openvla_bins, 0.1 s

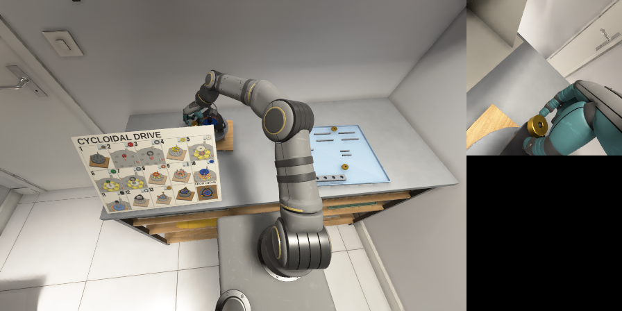R -159 -130 759, 0 55 84, -100 -4 3, 21, tips 12 16 104, 13 62 105, 5 37 62. Base. Head -6 57. Camera 689, 0 -55 -83

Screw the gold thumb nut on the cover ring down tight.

128 128 128 127 120 116 67 128 128 128 128 128 128 128 128 128 128 128 128 128 128
